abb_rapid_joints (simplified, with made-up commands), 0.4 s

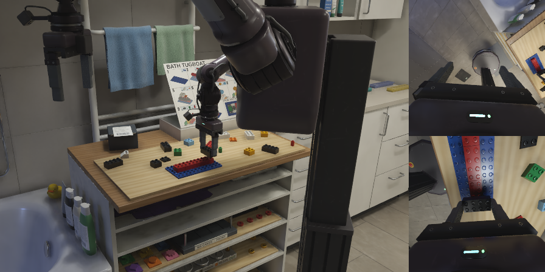R joints 61 90 -95 123 -60 -18 72, 286 -365 72, 0 0 -100, 73 -69 0, 62. L joints 150 32 -134 102 -75 45 146, 470 208 424, 0 0 -100, 0 -100 0, 110. Torso joints 845. Base. Camera 29 937 618, 19 -92 -35, -98 -21 1
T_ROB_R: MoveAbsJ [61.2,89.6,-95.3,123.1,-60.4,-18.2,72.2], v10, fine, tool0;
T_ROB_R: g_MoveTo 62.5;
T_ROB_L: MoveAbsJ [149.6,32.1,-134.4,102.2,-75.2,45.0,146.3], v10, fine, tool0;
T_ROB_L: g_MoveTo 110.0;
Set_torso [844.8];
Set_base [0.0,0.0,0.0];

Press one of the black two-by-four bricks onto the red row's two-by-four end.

T_ROB_R: MoveAbsJ [59.9,88.7,-96.2,121.9,-58.2,-19.0,71.3], v30, fine, tool0;
T_ROB_R: g_MoveTo 52.6;
T_ROB_L: MoveAbsJ [149.6,32.2,-134.4,102.2,-75.3,45.0,146.3], v10, fine, tool0;
